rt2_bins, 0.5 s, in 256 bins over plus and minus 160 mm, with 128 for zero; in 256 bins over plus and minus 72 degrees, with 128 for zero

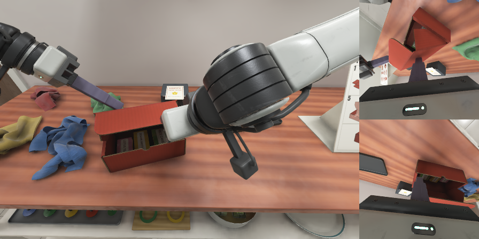R 414 -106 121, 60 5 -80, -10 100 -2, 0. L 509 47 172, 6 -64 -77, 78 51 -37, 0. Base. Camera 152 -24 394, 74 -21 -64, -28 -96 0

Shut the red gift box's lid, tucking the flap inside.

0 122 165 176 129 137 134 255 128 128 128 128 128 128 255 128 128 128
